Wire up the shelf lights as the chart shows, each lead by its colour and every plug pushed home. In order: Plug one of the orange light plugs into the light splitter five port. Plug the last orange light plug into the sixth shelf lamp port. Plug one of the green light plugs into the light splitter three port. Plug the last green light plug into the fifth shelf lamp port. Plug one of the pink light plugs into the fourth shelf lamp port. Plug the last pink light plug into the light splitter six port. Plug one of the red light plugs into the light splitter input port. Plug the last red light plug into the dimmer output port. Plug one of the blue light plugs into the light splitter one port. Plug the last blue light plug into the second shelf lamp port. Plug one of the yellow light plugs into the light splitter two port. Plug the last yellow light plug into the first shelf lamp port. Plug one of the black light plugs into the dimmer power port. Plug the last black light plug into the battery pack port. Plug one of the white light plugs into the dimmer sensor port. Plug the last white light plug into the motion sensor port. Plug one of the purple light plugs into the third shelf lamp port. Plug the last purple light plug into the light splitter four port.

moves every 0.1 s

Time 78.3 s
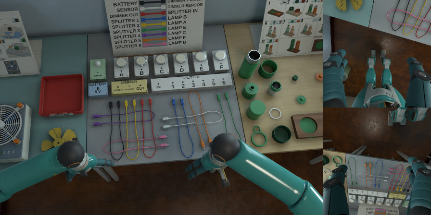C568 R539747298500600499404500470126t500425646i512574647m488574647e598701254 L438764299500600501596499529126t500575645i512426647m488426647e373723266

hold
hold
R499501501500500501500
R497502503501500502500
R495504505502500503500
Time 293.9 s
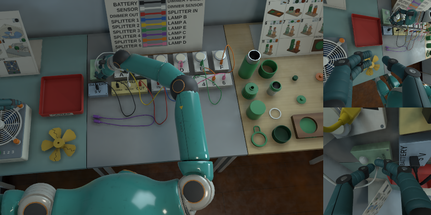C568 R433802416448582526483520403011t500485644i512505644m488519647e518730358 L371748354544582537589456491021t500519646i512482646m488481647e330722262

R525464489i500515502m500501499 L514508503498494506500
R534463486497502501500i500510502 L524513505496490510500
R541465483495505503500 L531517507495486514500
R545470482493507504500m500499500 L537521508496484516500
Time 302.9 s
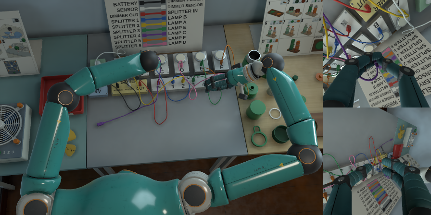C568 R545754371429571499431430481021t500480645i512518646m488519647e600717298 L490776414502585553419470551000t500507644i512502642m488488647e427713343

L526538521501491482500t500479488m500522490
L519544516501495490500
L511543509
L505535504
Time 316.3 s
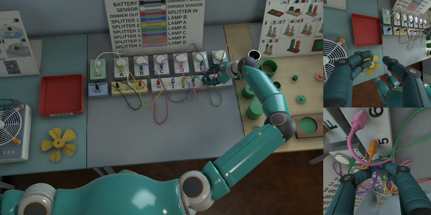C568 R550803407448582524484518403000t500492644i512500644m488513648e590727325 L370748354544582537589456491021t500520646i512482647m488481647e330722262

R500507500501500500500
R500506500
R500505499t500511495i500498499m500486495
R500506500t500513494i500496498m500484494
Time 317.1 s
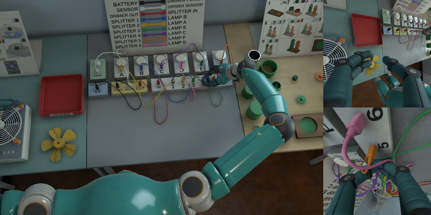C568 R550806407448581525483519403000t500493644i512498643m488513647e590729325 L370748353545582537589456490021t500520646i512482647m488481647e330722262

R500515499t500521488
Ri500491495
hold
R501504499
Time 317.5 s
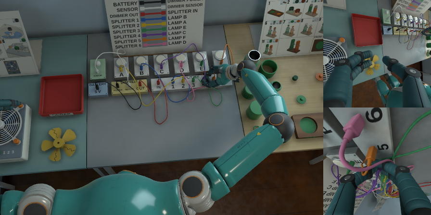C568 R550807407448581525483519403000t500494643i512498642m488513647e590729325 L370748353545582537589456491021t500520646i512482647m488481647e330722262

R501498499
R500497499
hold
hold
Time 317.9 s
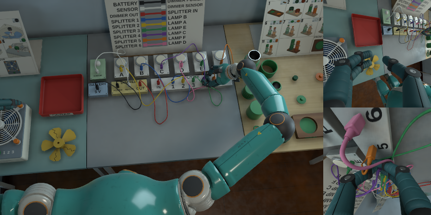C568 R550807407448582524484519403000t500494644i512498642m488513647e590729325 L370748354544582537589456491021t500520646i512482647m488481647e330722262

hold
Rt500520488
R500499500t500513493i500498499m500483493
Rt500498499i500511503m500495497
R501497499t500488502i500517504m500504499
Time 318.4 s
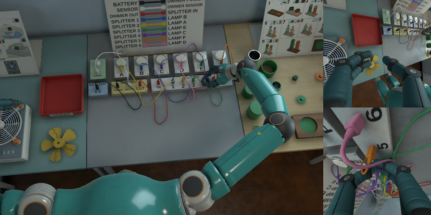C568 R550807407448582524484519403000t500493644i512500643m488514648e590729325 L370748354544582537589456491021t500520646i512482647m488481647e330722262

R504490498t500487502i500519504m500505499
R508481496t500487502i500518503m500506499
R512470492t500491501i500509501m500504500
R515460488t500497500i500502500m500501500
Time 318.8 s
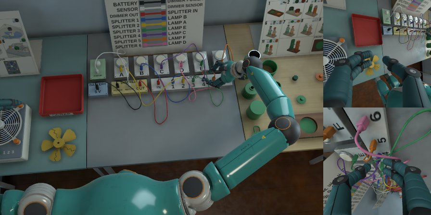C568 R553798405448582525484519403024t500478646i512520647m488519646e592725321 L370748354545582537589456491021t500520646i512482647m488481647e330722262

R518454482t500502500
R521454476
R521458467
R520463462i500499500
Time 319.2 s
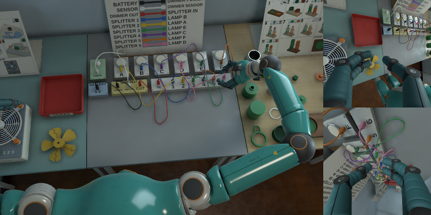C568 R562779395448582525483519403022t500480646i512519647m488519646e598720306 L370748354545582537589456491021t500520646i512482647m488481647e330722262

R519470461
R516477465
R511484473
R507490482
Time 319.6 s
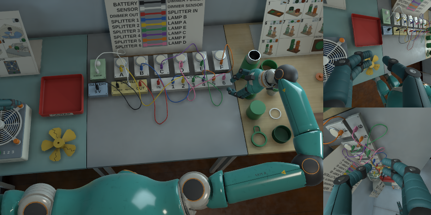C568 R569767379448582525483519403021t500480646i512519647m488519646e602718290 L370748353545582537589456491021t500520646i512482647m488481647e330722262

R504495491
hold
hold
hold
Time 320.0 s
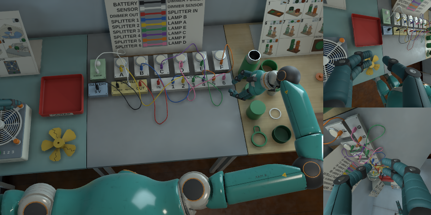C568 R570766377448582525484519403021t500480646i512519647m488519646e602718288 L370748354544582537589456491021t500520646i512482647m488481647e330722262

hold
hold
hold
hold
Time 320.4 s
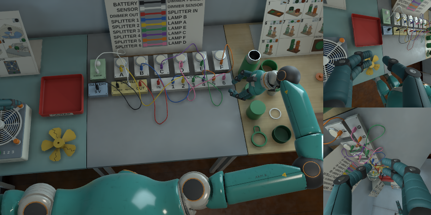C568 R570766377448582524484519403021t500480646i512518647m488519646e602718288 L370748354544582537589456491021t500520646i512482647m488481647e330722262

hold
hold
